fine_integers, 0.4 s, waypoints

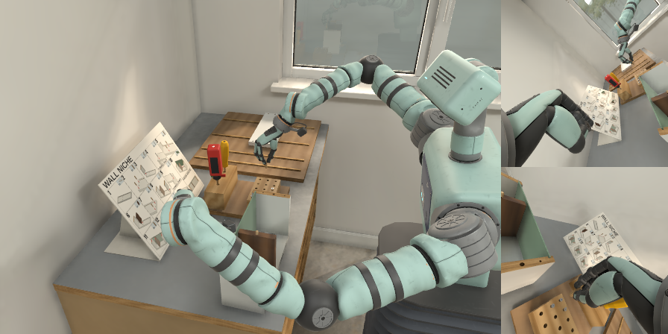R 552 -209 231, 0 1 -100, 92 39 1, 1, tips 12 32 104, 20 45 106, 5 46 105. L 618 269 355, 21 -36 -91, -45 79 -42, 0, tips 18 -37 67, 14 -40 105, 5 -37 63. Base. Camera 303 909 912, 22 -82 -52, -97 -25 -2
55208,-20941,23141,17337,26188,110,119,1227,3184,10440,2032,4545,10571,524,4579,10481,61828,26856,35550,-7569,28613,-6291,0,1794,-3692,6741,1440,-4033,10466,472,-3675,6301,0,0,0

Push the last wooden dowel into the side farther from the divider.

51871,-12399,22975,16967,26485,133,0,1374,3227,10376,2010,4390,10492,523,4602,10498,61817,26886,35584,-7565,28611,-6290,0,1791,-3688,6717,1428,-4003,10484,474,-3619,6353,-2,19,2
